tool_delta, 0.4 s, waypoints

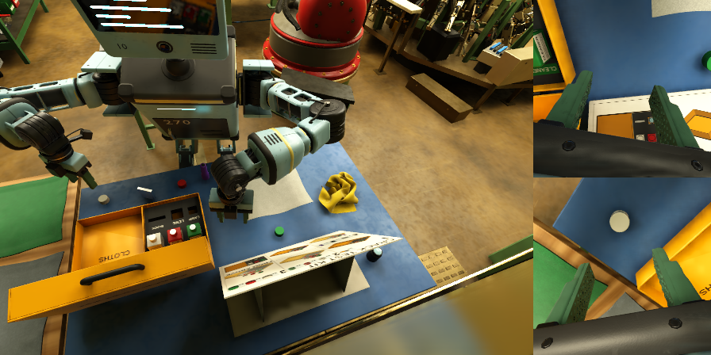R -525 678 475, 0 100 -1, 95 -1 -31, 59. L -56 684 365, 0 100 0, 100 0 -2, 58. Base. Camera 812, 5 80 60, 100 -6 0

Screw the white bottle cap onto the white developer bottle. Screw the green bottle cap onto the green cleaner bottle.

R513499519500501455500 L513586511500500447500 B500500500
